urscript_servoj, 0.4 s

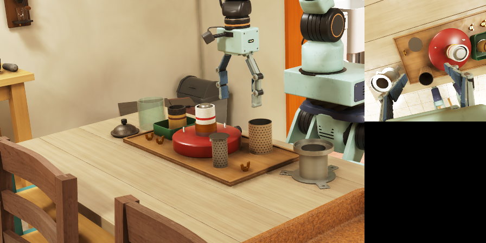R joints -7 24 9 98 -5 58 19, 508 122 164, 0 0 -100, -2 -100 0, 112. Torso joints 348. Base. Camera 1494 1187 547, -57 -77 -29, -79 61 -7
servoj([-0.1241, 0.4193, 0.1646, 1.7063, -0.0837, 1.0194, 0.3384])
rq_move(48)
set_torso([0.348])
set_base([0.000, 0.000, 0.0000])

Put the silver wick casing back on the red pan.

servoj([-0.2910, 0.5003, 0.1861, 1.6730, -0.1095, 0.9738, 0.5349])
